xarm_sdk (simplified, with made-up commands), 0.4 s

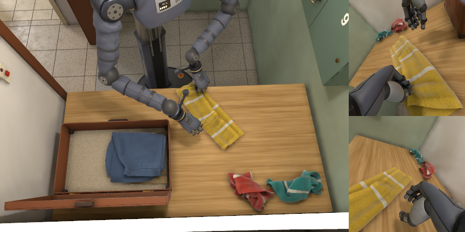R 482 -108 102, -8 19 -98, 93 38 0, 34, tips 15 22 124, 21 71 125, 4 71 125, -12 72 122, -28 74 109. L 316 36 44, -5 -5 -100, -100 -4 5, 0, tips 16 -39 125, 21 -52 126, 4 -49 126, -12 -47 122, -28 -49 109. Base. Camera 813 -416 1402, -30 18 -94, 55 83 -2
right.set_servo_cartesian([481.9, -107.7, 102.5, -179.9, -11.9, 112.1])
right.set_gripper_position(302)
right.move_thumb(14.7, 22.3, 124.2)
right.move_index(20.8, 71.4, 125.1)
right.move_middle(4.1, 71.4, 125.2)
right.move_ring(-12.3, 71.7, 121.7)
right.move_little(-27.8, 73.9, 109.0)
left.set_servo_cartesian([315.9, 35.9, 43.8, 176.9, -2.8, -87.5])
left.set_gripper_position(0)
left.move_thumb(16.1, -38.9, 124.9)
left.move_index(21.3, -52.3, 126.3)
left.move_middle(3.9, -48.7, 125.7)
left.move_ring(-12.2, -46.9, 121.7)
left.move_little(-28.0, -48.6, 109.5)
base.move(0.0, 0.0, 0.0)

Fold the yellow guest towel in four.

right.set_gripper_position(299)
right.move_thumb(14.9, 22.3, 124.2)
right.move_index(20.8, 71.5, 125.1)
right.move_middle(4.2, 71.5, 125.1)
right.move_little(-27.0, 73.7, 109.0)
left.set_servo_cartesian([315.4, 37.6, 36.8, 178.3, -2.9, -87.6])
left.move_thumb(22.0, -84.3, 96.7)
left.move_index(18.3, -23.4, 111.3)
left.move_middle(5.9, -34.2, 117.4)
left.move_ring(-12.2, -47.2, 121.7)
left.move_little(-27.9, -48.5, 109.5)
